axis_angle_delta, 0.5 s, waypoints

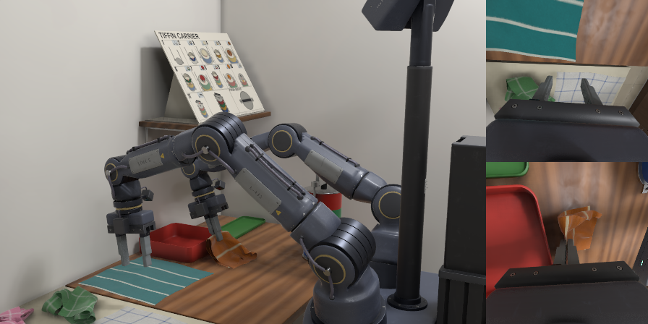R 584 -190 61, -35 0 -94, -94 2 35, 2. L 576 209 112, -14 1 -99, -99 1 14, 56. Base. Camera -327 1354 625, 46 -87 -18, -88 -47 1

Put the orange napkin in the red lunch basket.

right position: 2.8 0.0 2.6; rotation: 0.02 -1.00 0.01 8.1; gripper: 0.0
left position: 0.0 0.0 0.0; rotation: -0.45 0.89 0.01 0.4
base: 0.0 0.0 0.0
